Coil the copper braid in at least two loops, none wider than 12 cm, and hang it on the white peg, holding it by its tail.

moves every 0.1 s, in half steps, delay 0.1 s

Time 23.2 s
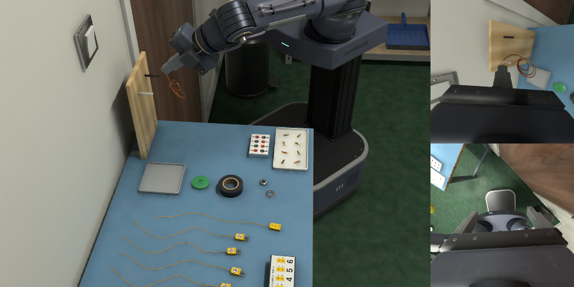C543 R491635611500600500441500581110e523592680 L460671505427565523563576485000e569641533

L501500503482516503500
L501500503485514502500
L501500503487512502500
L501500503490508501500
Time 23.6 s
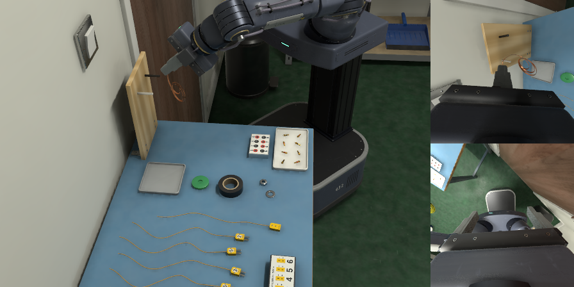C543 R491635611500600500441500581110e523592680 L460671505429567522559574467000e567642533

L501498503493506500500
hold
hold
hold
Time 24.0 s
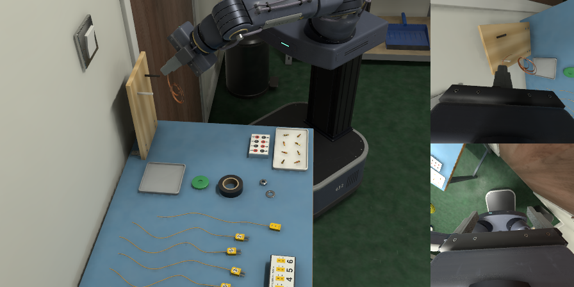C543 R491634611500600500441500581110e523592680 L460671505430568522557572461000e567642533

hold
hold
hold
hold
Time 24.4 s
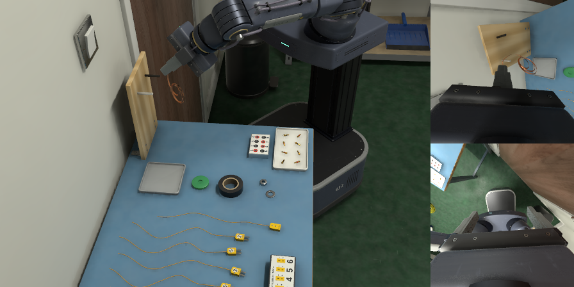C543 R491635611500600500441500581110e523592680 L460671505430568522558572461000e567642533

hold
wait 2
L499500502503500502500
L496500502506500506500
L493500500510498511500
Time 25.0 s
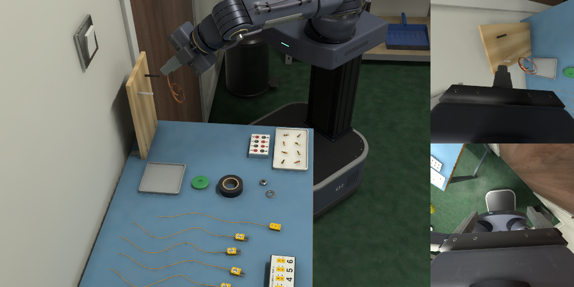C543 R491634611500600500441500581110e523592680 L460672505429567523557573463000e567643533

L491500499513498513500
L491502499516498512500
L490500501515500514500
L491502499517500515500
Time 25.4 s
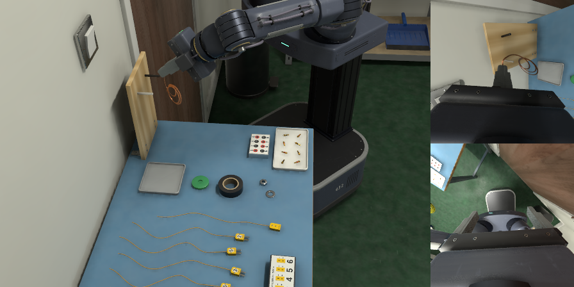C543 R491634611500600500441500581110e523592680 L457672504423558528550581471000e567648531

L491502499517498515500
L489502498517498515500
L490500501517498515500
L491500499515498514500
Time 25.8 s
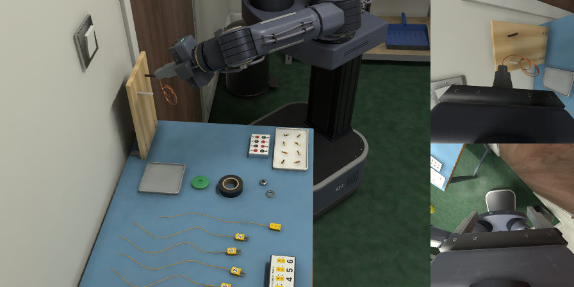C543 R491634611500600500441500581110e523592680 L456673504418547533542588480000e567653529

L491498499513500513500
L493500500513500510500
L494500501511500509500
L496498500509498508500
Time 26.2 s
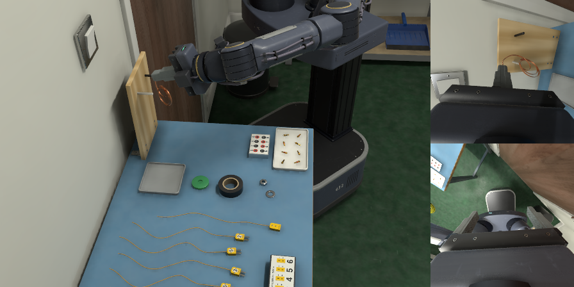C543 R491635611500600500441500581110e523592680 L454673503414535537534593490000e567659528

L496498502506500506500
L498498503502500504500
L501498503
hold
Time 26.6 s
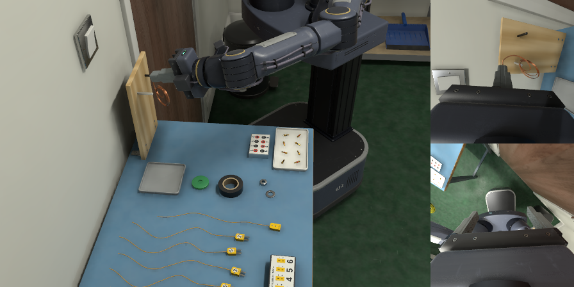C543 R491635611500600500441500581110e523592680 L453673503413530539530595495000e566661527

hold
hold
hold
L500498504
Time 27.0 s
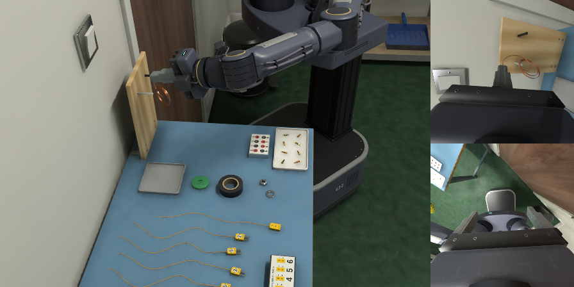C543 R491634611500600500441500581110e523592680 L453673502413529538530595495000e567662527

hold
hold
hold
L488502504
L476504504501500498500
